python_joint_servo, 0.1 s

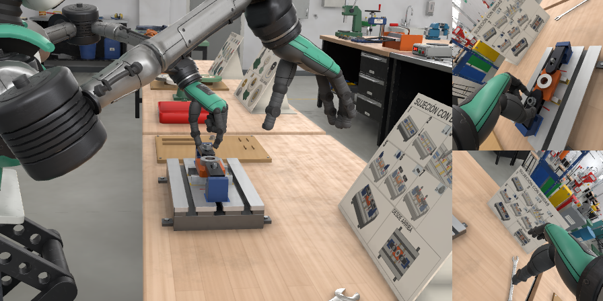R joints 112 90 -73 112 -93 82 -158, 467 -400 258, 0 1 -100, 100 0 0, 96, tips 15 -12 123, 21 106 124, 4 106 125, -13 107 122, -28 104 102. L joints 119 47 -108 115 87 -45 21, 488 42 108, 0 -1 -100, -64 77 -1, 17, tips 15 -24 124, 15 -70 125, 6 -44 74, -10 -40 66, -21 -39 60. Torso joints 204. Base. Camera 32 -1099 437, 39 88 -27, 92 -39 4
right.servo_j([1.953, 1.565, -1.278, 1.950, -1.618, 1.438, -2.753])
right.gripper.move(0.096)
right.move_thumb(0.015, -0.012, 0.123)
right.move_index(0.021, 0.106, 0.124)
right.move_middle(0.004, 0.106, 0.125)
right.move_ring(-0.013, 0.107, 0.122)
right.move_little(-0.028, 0.104, 0.102)
left.servo_j([2.075, 0.824, -1.891, 2.010, 1.526, -0.786, 0.371])
left.gripper.move(0.017)
left.move_thumb(0.015, -0.024, 0.124)
left.move_index(0.015, -0.070, 0.125)
left.move_middle(0.006, -0.044, 0.074)
left.move_ring(-0.010, -0.040, 0.066)
left.move_little(-0.021, -0.039, 0.060)
torso.move(0.204)
base.move(0.000, 0.000, 0.000)

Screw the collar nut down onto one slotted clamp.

right.servo_j([1.952, 1.565, -1.278, 1.950, -1.619, 1.437, -2.752])
left.servo_j([2.092, 0.767, -1.888, 2.103, 1.188, -0.985, 1.060])
left.gripper.move(0.018)
left.move_thumb(0.015, -0.023, 0.124)
left.move_little(-0.021, -0.039, 0.059)
